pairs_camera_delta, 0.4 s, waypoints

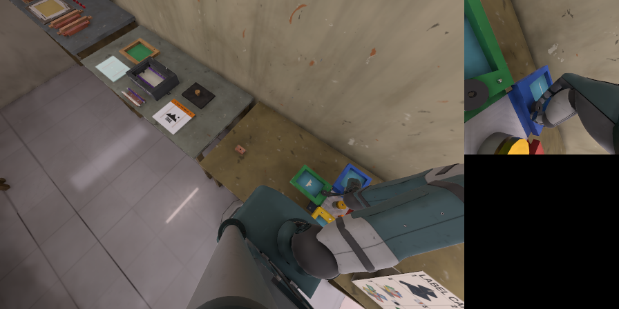R 579 185 768, 37 54 75, 53 -79 31, 10, tips 15 28 124, 15 64 125, 6 44 65. Base. Camera 1725, 0 -36 -93

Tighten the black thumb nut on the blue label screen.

position x=+1 y=+0 z=+0 rotation rx=+5.1 ry=-3.1 rz=+11.5 grip=-10 thumb thumb_x=+2 thumb_y=+24 thumb_z=-9 index index_x=+3 index_y=-22 index_z=-9 middle middle_x=+0 middle_y=+1 middle_z=-2
